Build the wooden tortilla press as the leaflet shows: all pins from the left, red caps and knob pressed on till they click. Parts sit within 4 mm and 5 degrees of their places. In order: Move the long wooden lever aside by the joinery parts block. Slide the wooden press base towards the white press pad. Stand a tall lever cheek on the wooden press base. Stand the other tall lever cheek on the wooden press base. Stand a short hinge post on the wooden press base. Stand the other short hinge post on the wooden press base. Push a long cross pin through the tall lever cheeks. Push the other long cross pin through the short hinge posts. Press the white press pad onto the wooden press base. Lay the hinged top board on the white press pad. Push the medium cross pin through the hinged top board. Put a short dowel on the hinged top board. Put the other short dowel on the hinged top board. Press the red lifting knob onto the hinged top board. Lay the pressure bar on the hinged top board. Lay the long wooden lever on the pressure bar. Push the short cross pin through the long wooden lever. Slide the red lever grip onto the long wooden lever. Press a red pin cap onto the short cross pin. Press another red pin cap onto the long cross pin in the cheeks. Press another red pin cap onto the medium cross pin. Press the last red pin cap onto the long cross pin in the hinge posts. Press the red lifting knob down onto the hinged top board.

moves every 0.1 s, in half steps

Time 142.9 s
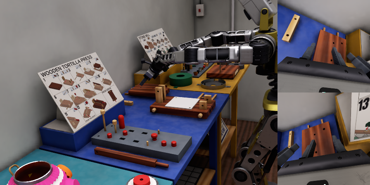C519 R508636719431570518543520588056e616582715 L492636689444570545544479587056e559582604

L497508503
hold
hold
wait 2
L500500500
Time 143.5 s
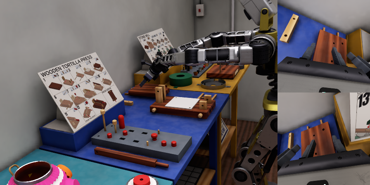C519 R507637719431569519545520587056e615583714 L492637690444569545544479587056e560583605

hold
hold
R499518502 L500518502
R499536504499500502500 L500538502
R500550502 L499552502
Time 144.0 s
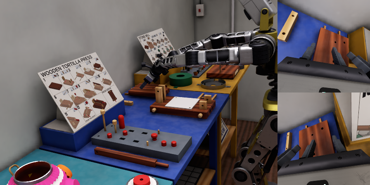C519 R507642720430569519545521587056e615586713 L492643690444569545544479587056e560585606

R500550502 L498550500
R500540500 L502540500
R500524500 L500524500
R499510494 L501510506
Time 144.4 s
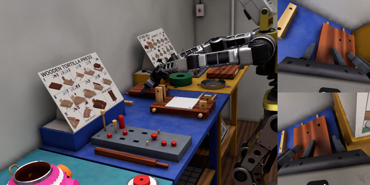C519 R507650720430569519544521587056e615591711 L492650690444569545544479587056e562591609

R496504493 L506504509
R496502491 L506500507
R496500491 L504500507
R493500487 L505500513
